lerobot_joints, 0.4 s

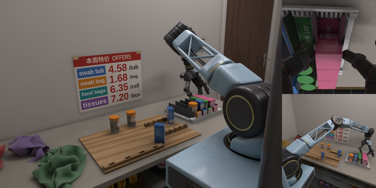R joints 19 66 -47 57 31 79 40, 686 -548 92, -25 -1 -97, -8 -100 3, 50, tips 0 -38 176, 30 95 176, 0 35 178, -30 95 176. Torso joints 499. Camera -156 552 499, 76 -58 -28, -61 -79 -4
{"j1.pos": 18.5, "j2.pos": 66.2, "j3.pos": -46.6, "j4.pos": 57.1, "j5.pos": 31.4, "j6.pos": 79.3, "j7.pos": 39.7, "grip.pos": 33, "thumb_x.pos": 0.0, "thumb_y.pos": -38.1, "thumb_z.pos": 175.6, "index_x.pos": 30.3, "index_y.pos": 94.5, "index_z.pos": 175.8, "middle_x.pos": 0.0, "middle_y.pos": 35.2, "middle_z.pos": 177.9, "ring_x.pos": -30.3, "ring_y.pos": 94.6, "ring_z.pos": 175.7, "t1.pos": 498.7}

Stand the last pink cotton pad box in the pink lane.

{"j1.pos": 18.5, "j2.pos": 65.4, "j3.pos": -46.7, "j4.pos": 56.9, "j5.pos": 31.0, "j6.pos": 80.2, "j7.pos": 39.7, "grip.pos": 44, "thumb_x.pos": 0.0, "thumb_y.pos": -46.4, "thumb_z.pos": 175.6, "index_x.pos": 30.3, "index_y.pos": 115.8, "index_z.pos": 164.1, "middle_x.pos": 0.0, "middle_y.pos": 43.3, "middle_z.pos": 177.9, "ring_x.pos": -30.3, "ring_y.pos": 115.9, "ring_z.pos": 164.1, "t1.pos": 498.9}
